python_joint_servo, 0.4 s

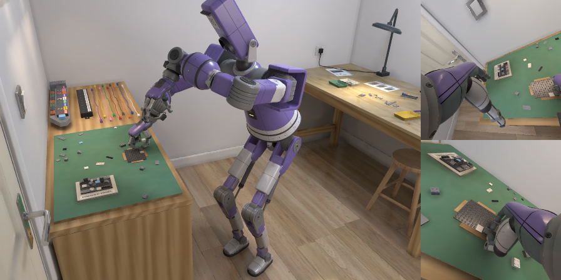R joints 75 55 -54 121 32 -88 76, 515 -228 18, 2 5 -100, 93 -36 0, 4, tips 18 33 107, 18 59 108, 7 45 63, -10 43 56. L joints 132 16 -78 99 66 -98 78, 532 -39 250, 0 0 -100, -100 0 0, 96, tips 15 12 123, 21 -106 124, 4 -106 125, -13 -107 122. Torso joints 364. Base. Camera 1205 1005 766, -60 -66 -46, -74 67 0
right.servo_j([1.313, 0.966, -0.937, 2.120, 0.558, -1.528, 1.326])
right.gripper.move(0.004)
right.move_thumb(0.018, 0.033, 0.107)
right.move_index(0.018, 0.059, 0.108)
right.move_middle(0.007, 0.045, 0.063)
right.move_ring(-0.010, 0.043, 0.056)
left.servo_j([2.310, 0.282, -1.355, 1.728, 1.155, -1.710, 1.370])
left.gripper.move(0.096)
left.move_thumb(0.015, 0.012, 0.123)
left.move_index(0.021, -0.106, 0.124)
left.move_middle(0.004, -0.106, 0.125)
left.move_ring(-0.013, -0.107, 0.122)
torso.move(0.364)
base.move(0.000, 0.000, 0.000)

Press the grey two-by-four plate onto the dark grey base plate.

right.servo_j([1.299, 0.961, -0.937, 2.117, 0.549, -1.520, 1.342])
right.gripper.move(0.000)
right.move_thumb(0.018, 0.036, 0.104)
right.move_index(0.019, 0.053, 0.105)
right.move_middle(0.007, 0.045, 0.062)
right.move_ring(-0.010, 0.042, 0.056)
